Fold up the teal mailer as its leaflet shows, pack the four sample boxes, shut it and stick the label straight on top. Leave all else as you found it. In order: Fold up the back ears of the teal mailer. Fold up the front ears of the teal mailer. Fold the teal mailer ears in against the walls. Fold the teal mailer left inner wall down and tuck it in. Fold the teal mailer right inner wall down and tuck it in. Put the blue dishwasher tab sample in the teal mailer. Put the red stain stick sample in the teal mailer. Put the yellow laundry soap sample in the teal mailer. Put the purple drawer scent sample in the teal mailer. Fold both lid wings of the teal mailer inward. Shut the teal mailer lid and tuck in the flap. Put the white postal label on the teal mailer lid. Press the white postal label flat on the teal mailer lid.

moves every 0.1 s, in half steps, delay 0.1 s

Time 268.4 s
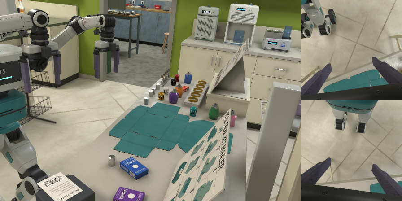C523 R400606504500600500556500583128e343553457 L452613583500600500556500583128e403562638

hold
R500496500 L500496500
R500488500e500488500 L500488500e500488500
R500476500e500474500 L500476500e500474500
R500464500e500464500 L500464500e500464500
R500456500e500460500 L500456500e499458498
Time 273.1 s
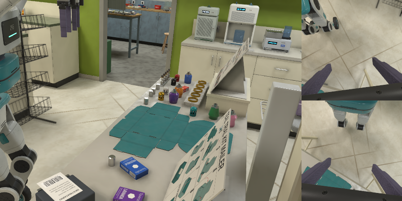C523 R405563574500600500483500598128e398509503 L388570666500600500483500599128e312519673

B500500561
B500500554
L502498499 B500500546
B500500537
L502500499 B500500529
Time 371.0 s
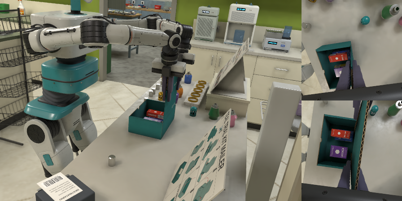C523 R526615516505599516595501467008e459542466 L538615551494599484594500467007e510551630

hold
R496500502501502497524 L496500502499500498525
R489500500501502497540 L490500508499500498540
R479500491502502499540 L489500520500500500540
R474500478500500500540 L493500535500500500540
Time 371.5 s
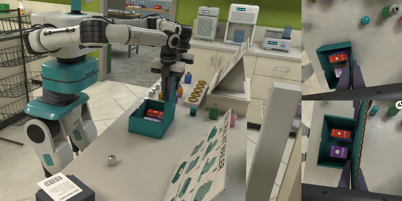C523 R524615516506599516594500467025e457541463 L537615552495599484594499466015e509550633

R473500461498500501532 L504500546500500500540e493494540
R474500452498500501516 L513500551502500499522
R479502461501500502500 L512490538506498498500
R483504475504500500506 L507480521507498497522
R478508479512500497500 L507462512508496494500
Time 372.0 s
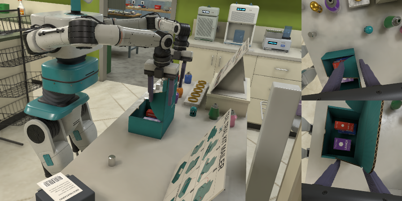C523 R518615507506598516594500467077e450542455 L538613563496599486594499467066e508548640

R470514476517500493503 L508442508507490491500
R464526482521500493500 L503426497507484486500
R462538496525500492500 L500418485505480485500e492448480
R462550514525500492500 L499420472503478486500e490446472
R468556526523500493500 L497426462498474486500
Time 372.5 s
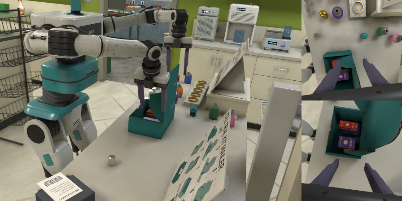C523 R509622503512593534594500467079e436551441 L539595562509599492597490480069e506537636

R477554533519500494500 L493432453496472486500
R485546532515500494500e488524492 L494440444495470489500
R491534525509500496500e497516497 L498454434492468492500
R496520517 L504468427491468495500
R499510509502500499500 L512484426492472497500
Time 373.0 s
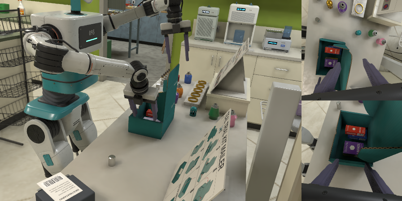C523 R504634511516587547594500467079e433557439 L538579547521597492598480509069e504528621

L515498431495474498500
L513504447496480500500
L508504466496488500500
L505502485
hold
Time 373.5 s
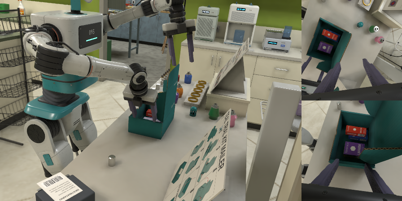C523 R504635512517587547594500467079e433558439 L541578533523597492594480528069e503528608

hold
R502510495 L496504500500498500500
R502518490500498500500 L493508499
R501520493 L496512500500498500500
R502516499 L500512500
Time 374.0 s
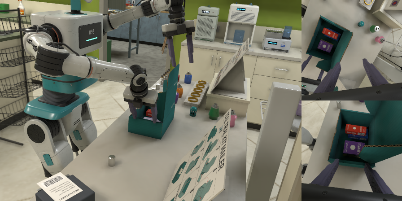C523 R504638510516587547595500468079e433560439 L541580532523597492594480529069e503529608

R500514500 L500510500
R500514500 L496510502
R499518498 L494510502
R499522498498500501500 L491512504e499496507
R499526498 L482514508500500500500
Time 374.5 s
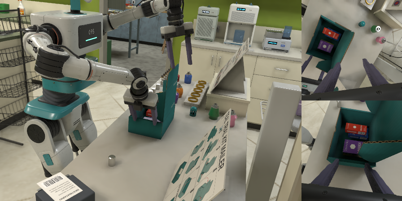C523 R504639511516586548595500468079e433561439 L539581533524597492593480529069e503529609

R499528498 L470516510500500496500
L459520515500500494500
L451522518499500492500
L449526519499500492500
L450530516500502494500e496492528
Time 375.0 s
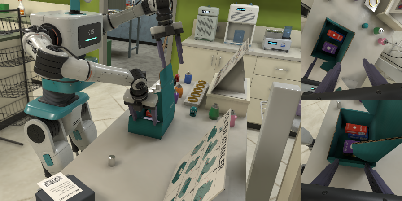C523 R504639511516585549595500468079e433561439 L528582537529595490592475530069e503526619

L453536513503514492500
L454544508510526492500
L460554504513530495500
L470562500514530496500
L479564496512530497500
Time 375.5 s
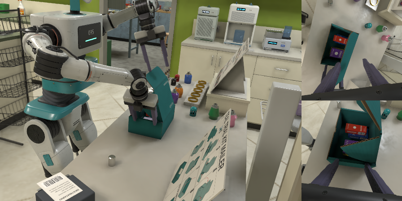C523 R504639511516585549595500468079e433561439 L514591540532594489594469511069e503527621

L486562493511530500500
L494562490512530502500e510522483
L497564488512532504493e509524481
L495564489512532508500
L492562492512528514491
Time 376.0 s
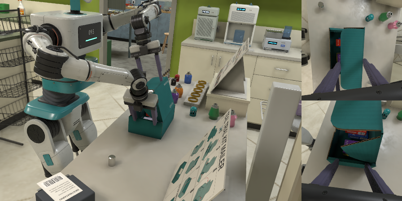C523 R504639511517585549595500468079e433561439 L510606538528596491594471480069e506533617

L492574490510520518500
L494576485505512517493
L494558492
L492540501497500499500
L492534501495500493500
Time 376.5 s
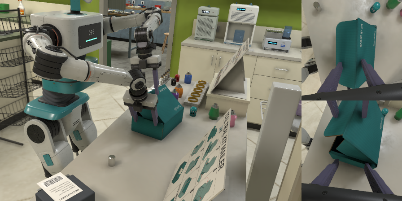C523 R505639510520586548594496467079e432561438 L507620538519598495593481468059e508542614

L496528500495500493500
L500516500496500495500e499500498
Le498494501
L506502498
hold
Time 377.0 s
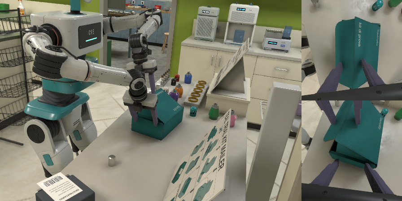C523 R505640510520586547594496467079e432561438 L506625538523597492592476468059e508542614

R493522503
R491514499
R491502495500500511503
R496488486499506513500
R506474478499516513504
R515470474498528516500e506468504
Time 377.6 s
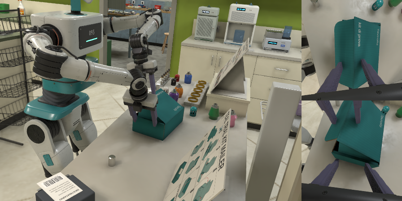C523 R505638508517587547593501464079e432559438 L506625538523597492592476468058e508542614

R520478470500538520507
R524486468498546522500
R525494466498550522500
R528494469498552520500
R528496473498552520505
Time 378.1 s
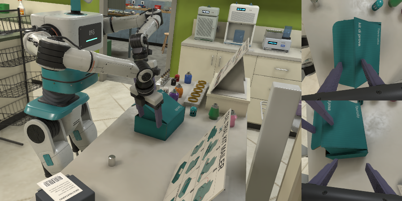C523 R511633499517591539569517430086e435553441 L506625538523597492592476469058e508542614

R531500481500552520500
R535504490500554520503
R539508501498554520500
R543512510498554520503
R543514515498554520500e554490547
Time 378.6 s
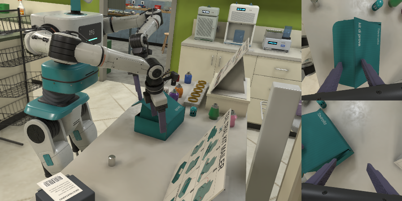C523 R521634496516595529522525406097e446550448 L506625538523597492592476469058e508542614

R543514515498554520500e554492551
R542516524499552518500e554496556
R540524533497550514500
R536532546495542513500
R531540554496534510503
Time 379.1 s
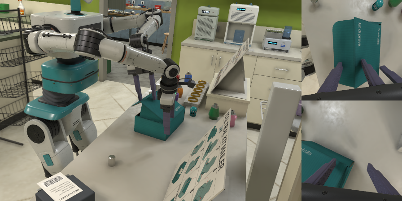C523 R532639503511597520470522407097e460550465 L506625538523597492592476469059e508542614

R521546556496526506500
R502504499500500500500 L499500498
R502502504 L499500498
R501500502500500500497
hold
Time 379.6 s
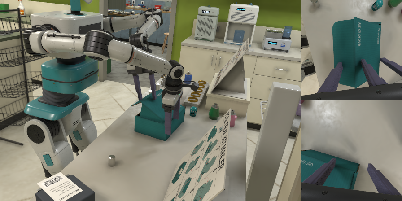C523 R534640507509598519464521409100e462551466 L506625538523597492592476469059e508542614

hold
R506500500498502501500
R514500503499506503503
R519504509497508503500
R522512517497508503500
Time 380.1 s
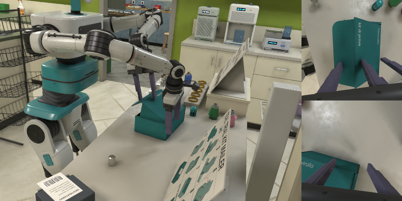C523 R536640507509598518461520410098e464552470 L506625538523597492592476469058e508542614

R520522526498508501500
R516532532498506501500
R508534529
R500532526498502501500
R494522518
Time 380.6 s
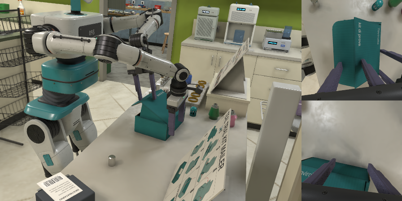C523 R539648514507599516457517412100e468557478 L506625538523597492592476469058e508542614

R493514509 L502502499500500500497
R494508502 L504504498500504500500
L506506498500508500500
L511504495500510500500
L517500493499512498500
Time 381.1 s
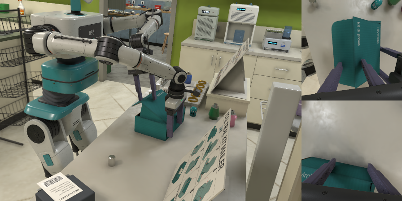C523 R538650516508599515456517412100e468558478 L506625538522597491591476465056e508543615

L520498492499510498500
L522498491499510498500
L522498491
L523498493501504497500
L521500493
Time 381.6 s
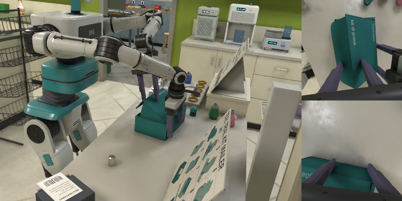C523 R538650516508599515456517412100e468558478 L510625535521597489587477457056e509544615

L519500494
L516500496
L514502496
hold
hold
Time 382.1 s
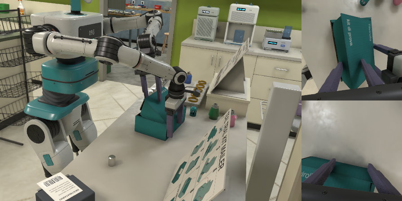C523 R538650516508599515456517412100e468558478 L513625534521597489587477456056e509544614

hold
L506508500498502494500
L506514500497502493503
L504518500497502493500
L503518501497500493505
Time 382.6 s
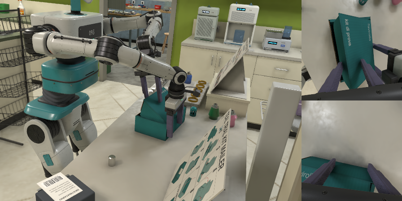C523 R538650516508599515456517412100e468558478 L513626534523597488586474456056e509545615

L502520504497500493500
L502522504497500493510
L500520504
L497518503499500498503
L490512508500500500500e499498498
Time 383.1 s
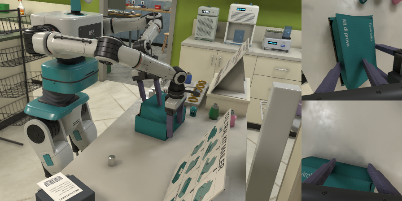C523 R538650516508599515456517412100e468558478 L512631535527595486584470456070e509547615

L485506511503500501510
L482506510504500505500
L485510506503500507500
L485518506505500511500
L489522505507500512500
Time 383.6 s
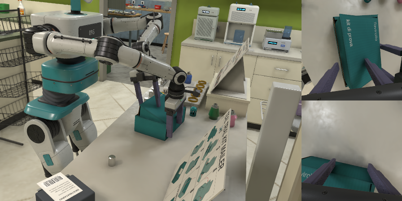C523 R538650516508599515456517412100e468558478 L509634537523597488586474455080e509548615

L493524503508500514500
L494524502505500513500
L496522502505500511500
L498520501506500508500
hold
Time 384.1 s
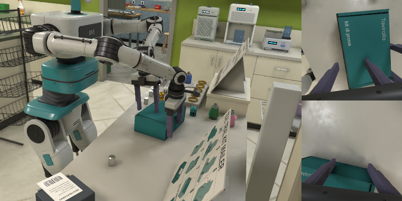C523 R538650516508599515456517412100e468558478 L507640537512599493588486454080e510552613

R500500500 L498506501
hold
hold
R500490496
R501476491
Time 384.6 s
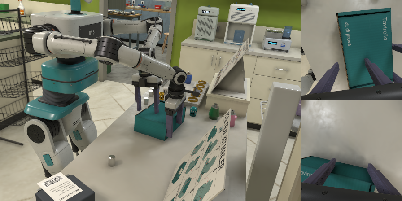C523 R538650516508599515456517412100e468557478 L507640537512599494588487454080e510552613

R499458481 L498496501
R492444471500496500495 L501482502502500504496
R483434459497492499500 L509464505
R471430451496486500487 L520452511498500501485
R460440445493478499500 L536452524496500502500
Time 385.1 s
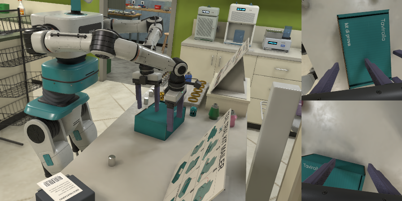C523 R535636508508599514460516410100e463547469 L508635538510599494588488454080e510549616

R450454443490472498484 L553458534495502504470e500482556
R443466446488464496500 L566472544494502507500e499494565
R439474452485458495487 L575480549494500507484e498504564
R438484455481454497500 L578484552493500505500e497510560
R437490459479452496490 L581484553493502505484e495508554
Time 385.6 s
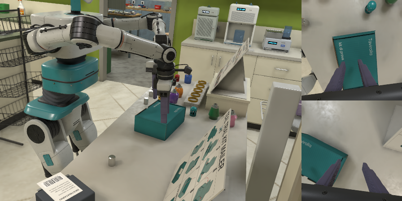C523 R521625494510599505492506400063e449537455 L525626549506599489588490454032e509549632

R442492464481454497500 L581486553493502505500e494508544
R450492469482462499497 L577486550493500505491e495510535
R465496478487474501500 L569486547493500505500e496508526
R480498489494484500500 L560488540495502504495
R491500493496492502500 L542492528496500502500
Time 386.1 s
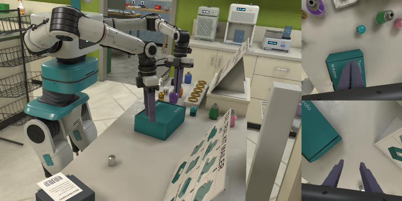C523 R508623485513599494527491404050e440534449 L545622564500598482588491454000e508551641

L527496517498500501500
hold
L503500501
L500500500
hold
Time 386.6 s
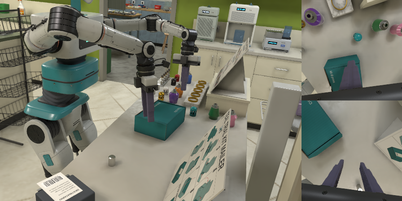C523 R507623485512599493529490405050e440534449 L550621567499598481588491453000e508552641

B499500499
B491500492
B476500479
B461501466
R493496499 L493494499 B452502458
B450502457
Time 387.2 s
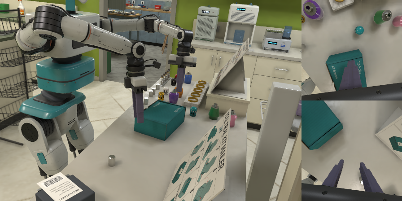C523 R489623481511599492522490403050e414534451 L538621560498598481584492447000e500552636

R500500500 B456502462
L502502499 B469501472
B486500486
R506502500 L506504500
hold
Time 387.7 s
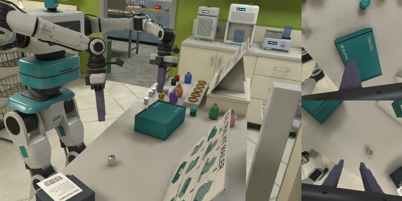C523 R463623479511599491511490401050e390534456 L520621551496598481578491438000e492551633

hold
L496498502
hold
hold
R492500490499496498500
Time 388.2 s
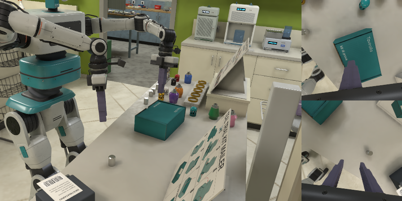C523 R464623479511599491512490401050e391534455 L521621552496598481578491438000e493552633

R481498480496492495495
R464496461494488490500
R451494445490482487490
R437494431487476484500e382536461
R429494423484472483496e362558465
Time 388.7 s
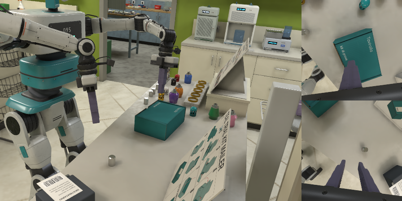C523 R455622469521597487522482404040e371537448 L521621552496598481578491438000e493552633

R430496421482472484500e354566478
R440498430480476484500e370572494
R463500457485486491500e420558501
Re474536500
Re498528496
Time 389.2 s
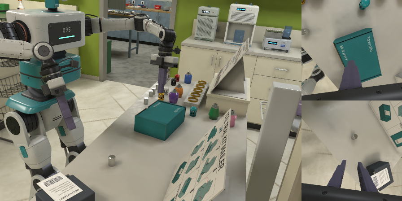C523 R440621452537591479537465414036e344553445 L521621552496598481578491438000e492552633

Re503524497
Re501522497
Re497522499
Re500522500 Le500498500
Re497524499
